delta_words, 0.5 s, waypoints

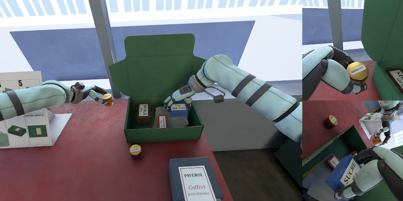R 94 360 399, -1 98 19, -100 -1 -3, 66, tips 13 -1 105, 18 77 106, 4 78 106. L -206 351 468, 71 69 13, 17 0 -99, 34, tips 13 -12 104, 18 -58 105, 3 -59 105. Base. Head 8 24. Camera 1276, -2 62 78, 100 3 0

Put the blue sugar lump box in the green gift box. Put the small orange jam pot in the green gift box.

R right 4 down 46 away 15 tipaway 1 close 15t500510501i499493501m500496500 L right 39 up 14 near 11 tipaway 0 close 15t501488498i500506499m500505498 B500500500
